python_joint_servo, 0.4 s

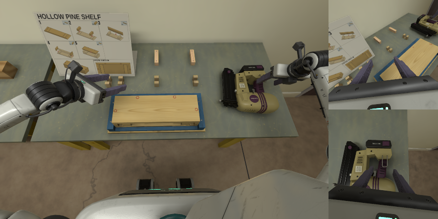R joints 69 60 -57 69 -110 80 12, 595 -510 113, 33 -6 -94, -13 -99 1, 74. L joints 121 70 -121 122 -98 37 22, 530 206 218, 61 -43 -67, -57 -82 0, 80. Torso joints 342. Base. Camera 174 19 738, 41 -2 -91, -2 -100 1
right.servo_j([1.198, 1.044, -0.998, 1.202, -1.921, 1.401, 0.216])
right.gripper.move(0.074)
left.servo_j([2.117, 1.224, -2.109, 2.124, -1.714, 0.654, 0.386])
left.gripper.move(0.080)
torso.move(0.342)
base.move(0.000, 0.000, 0.000)

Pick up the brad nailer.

right.servo_j([1.154, 0.959, -1.024, 1.066, -1.953, 1.302, 0.170])
